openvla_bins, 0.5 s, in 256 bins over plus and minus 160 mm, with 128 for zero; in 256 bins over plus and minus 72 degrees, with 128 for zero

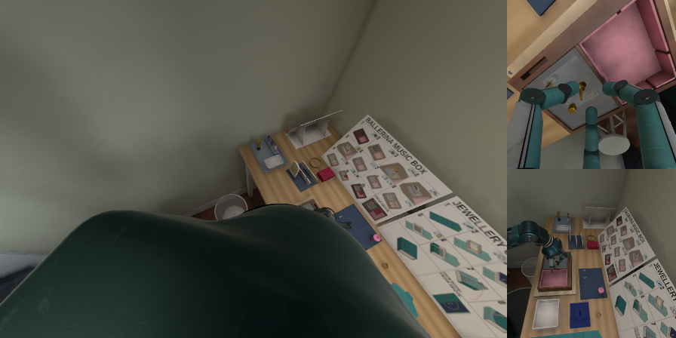R 252 243 717, 0 48 88, -65 67 -36, 38, tips 0 -28 153, 23 13 153, -23 13 152. Base. Camera 1607, 0 -48 -88

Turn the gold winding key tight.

121 139 122 128 128 128 64 128 129 127 128 128 128 128 128 128 128 128 128
